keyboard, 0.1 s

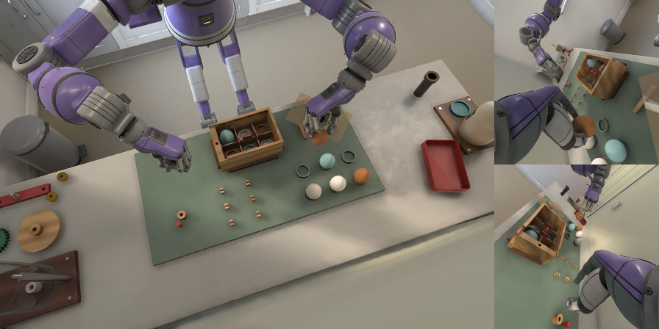R -209 657 271, -1 95 -31, 100 0 -4, 17, tips 15 24 124, 15 69 126, 6 43 74, -10 40 66. L 163 660 366, 9 89 -45, 98 -1 18, 19, tips 16 -24 124, 14 -71 125, 6 -45 63, -10 -43 56. Base. Camera 825, -4 92 39, 100 4 0

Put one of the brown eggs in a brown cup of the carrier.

L> a23 r1 e4 x15
